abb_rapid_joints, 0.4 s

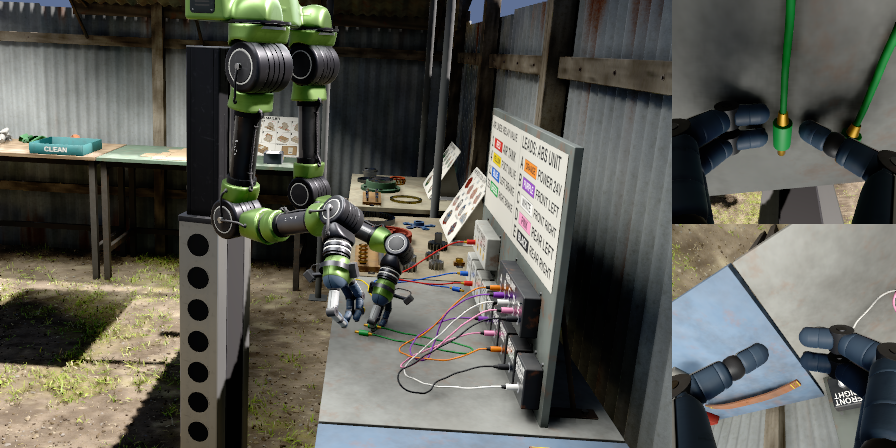R joints 26 -16 123 -35 -82 -103, 370 -419 192, 26 -5 -96, 18 98 0, 25, tips 0 -21 130, 12 20 131, -12 20 131. L joints -21 -5 82 42 -78 98, 346 38 1, -15 2 -99, -11 -99 0, 24, tips 0 21 129, 12 -20 130, -12 -20 130. Torso joints 821. Base. Camera 680 -1820 766, -23 94 -24, 97 25 5
T_ROB_R: MoveAbsJ [25.9,-16.2,123.3,-34.7,-82.1,-103.0], vmax, fine, tool0;
T_ROB_R: g_MoveTo 24.6;
T_ROB_R: Set_thumb [0.0,-21.3,129.9];
T_ROB_R: Set_index [11.5,20.4,131.1];
T_ROB_R: Set_middle [-11.5,20.4,131.1];
T_ROB_L: MoveAbsJ [-20.8,-5.2,82.1,41.8,-77.5,97.9], vmax, fine, tool0;
T_ROB_L: g_MoveTo 23.6;
T_ROB_L: Set_thumb [0.0,20.8,128.9];
T_ROB_L: Set_index [11.5,-19.8,130.0];
T_ROB_L: Set_middle [-11.5,-20.2,130.3];
Set_torso [821.2];
Set_base [0.0,0.0,0.0];

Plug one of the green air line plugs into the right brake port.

T_ROB_R: MoveAbsJ [25.8,-16.2,123.4,-34.7,-82.2,-103.1], vmax, fine, tool0;
T_ROB_R: g_MoveTo 24.4;
T_ROB_R: Set_thumb [0.0,-21.2,129.9];
T_ROB_R: Set_index [11.5,20.5,130.5];
T_ROB_R: Set_middle [-11.5,20.8,130.7];
T_ROB_L: MoveAbsJ [-20.8,-5.2,81.9,41.7,-77.5,97.8], vmax, fine, tool0;
T_ROB_L: g_MoveTo 12.5;
T_ROB_L: Set_thumb [0.0,14.8,129.2];
T_ROB_L: Set_index [11.5,-13.3,130.3];
T_ROB_L: Set_middle [-11.5,-12.8,130.3];
Set_base [0.0,0.1,0.0];
